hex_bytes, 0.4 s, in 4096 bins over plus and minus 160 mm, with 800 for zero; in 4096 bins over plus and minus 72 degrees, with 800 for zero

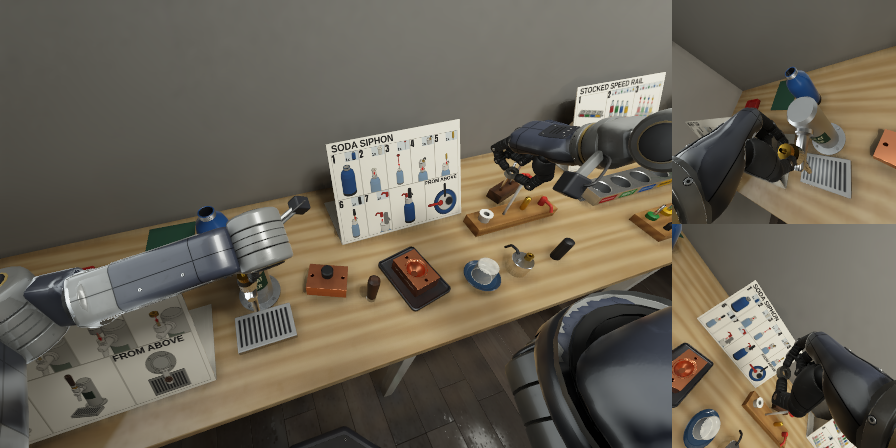R 320 349 427, 11 94 32, -54 -21 82, 9, tips 17 30 106, 18 62 108, 6 45 64, -10 42 58, -22 41 52. L -176 492 304, 0 100 1, 81 1 -59, 10, tips 16 -30 124, 15 -64 125, 6 -45 63, -10 -43 56, -22 -42 50. Base. Head -17 49. Camera 725, 0 75 66, 100 0 0

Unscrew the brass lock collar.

8047FE7FB800800800F1A8008008008008008008008008008008008008008008007F48017F88008008002277EEAC884683A5768307E859DB1B80281784480080D83A800800800800800
